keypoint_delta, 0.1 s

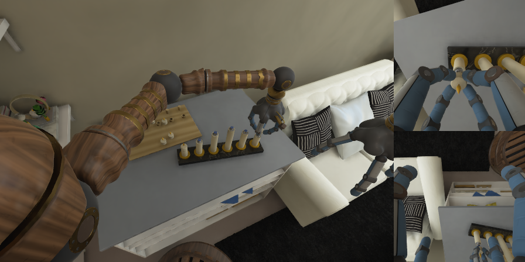R 517 527 303, 1 100 1, -93 1 38, 195, tips 0 -110 179, 109 0 179, 0 109 179, -109 0 179. L 305 654 554, 0 100 0, -57 0 -82, 26, tips 0 21 178, 22 0 178, 0 -24 178, -23 0 178. Base. Head 22 50. Camera 805, 0 77 64, 100 0 0

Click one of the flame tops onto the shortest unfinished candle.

R500500500r500500500 L499510500509501512492501488t500488493i481500489m500518491r517500491 B500500500
